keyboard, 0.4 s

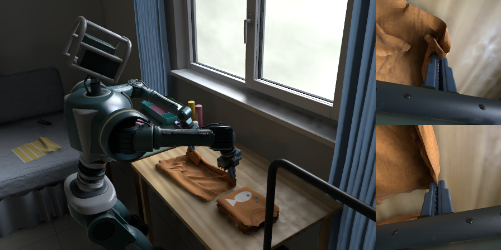R 161 879 1304, 16 98 9, 78 -18 61, 3. L -22 860 1542, 13 99 7, 80 -15 58, 4. Base. Camera 1674, -2 42 91, 100 5 0

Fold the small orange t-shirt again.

R> a15 s11 i3 l4 x3 L> a22 f1 s17 i2 q2 l5 x3
